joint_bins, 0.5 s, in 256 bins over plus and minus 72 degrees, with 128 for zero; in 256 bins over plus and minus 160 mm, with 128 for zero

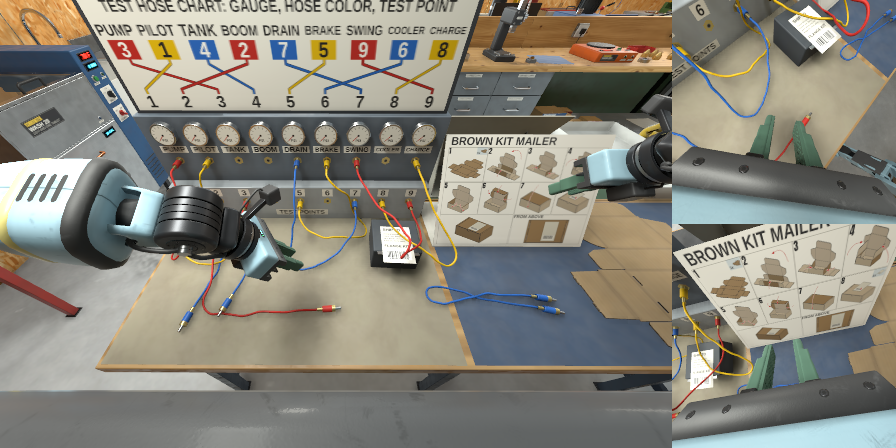R joints 126 81 -100 113 -103 68 -145, 504 -439 262, 57 0 -82, 0 -100 0, 27. L joints 117 47 -111 129 -110 45 -148, 417 87 154, 29 -48 -83, -86 -52 -1, 27. Torso joints 479. Base. Head 0 47. Camera 142 0 550, 68 0 -73, 0 -100 0

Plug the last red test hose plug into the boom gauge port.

128 128 128 128 128 128 128 62 106 110 123 119 107 118 122 62 128 128 128 128 128 128
